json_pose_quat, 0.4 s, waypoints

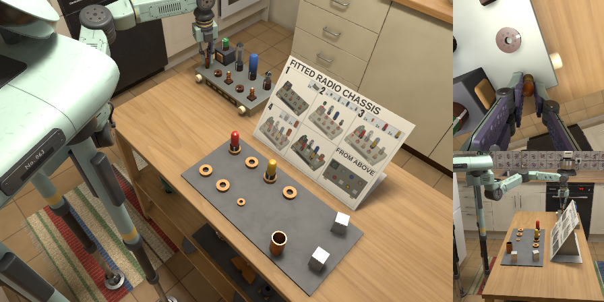R 824 -27 93, 0 0 -100, -71 70 0, 14. Base. Camera -177 -581 908, 57 27 -77, 42 -91 0
{"arm": {"position": [0.824, -0.027, 0.093], "rotation": [0.001, 0.386, -0.922, 0.002], "gripper": 0.014}, "base": [0.000, 0.000, 0.000]}

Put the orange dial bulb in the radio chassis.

{"arm": {"position": [0.823, -0.027, 0.092], "rotation": [-0.001, -0.033, -0.999, 0.001], "gripper": 0.012}}
